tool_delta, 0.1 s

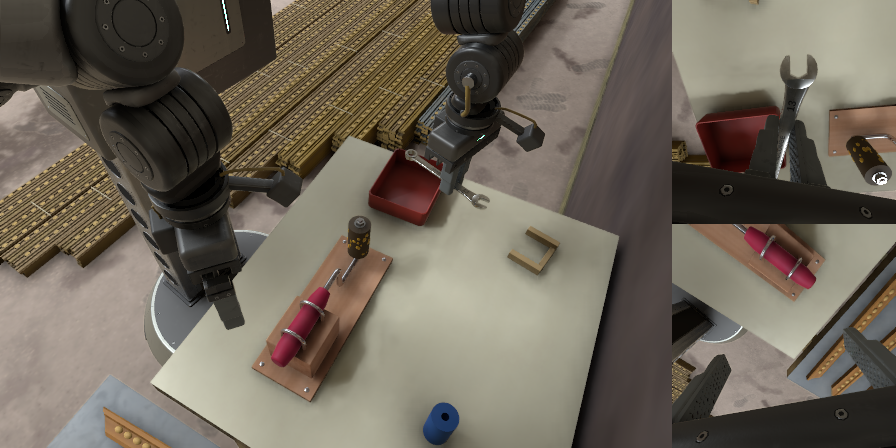R -128 446 279, 0 100 0, 34 0 -94, 110. L 181 530 497, 1 100 0, -74 0 -67, 12. Base. Camera 682, 0 79 62, 100 0 0

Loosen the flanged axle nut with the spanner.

R500500500 L468531500499500548488 B500500500
